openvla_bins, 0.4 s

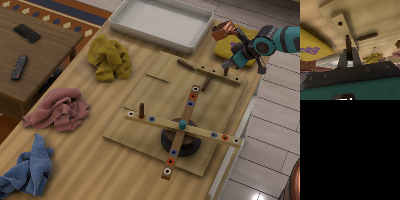R 292 -138 1790, -50 29 81, -54 63 -56, 15. Camera 1348, 2 -65 -76

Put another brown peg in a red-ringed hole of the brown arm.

99 153 67 128 114 111 0
